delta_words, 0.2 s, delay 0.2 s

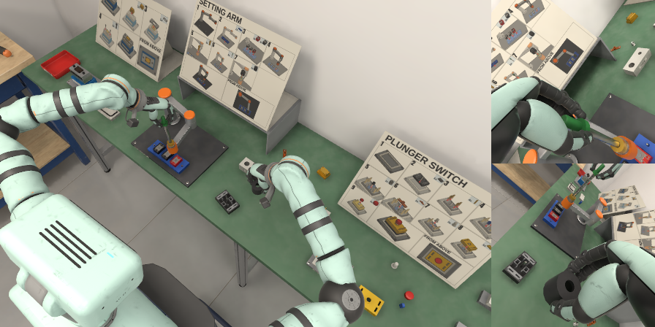R 33 880 482, 0 100 0, -62 0 78, 27, tips 13 17 105, 20 58 106, 5 56 105. L -251 841 682, 3 100 -3, -81 1 -59, 14, tips 13 -24 105, 20 -50 105, 5 -51 106. Base. Camera 1089, 0 85 53, 100 0 0

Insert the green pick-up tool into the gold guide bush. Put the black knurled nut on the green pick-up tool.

R right 0 close 15t502515497i499491498m501495498 L down 21 close 14t500490497i499505498m500506498 B500500500
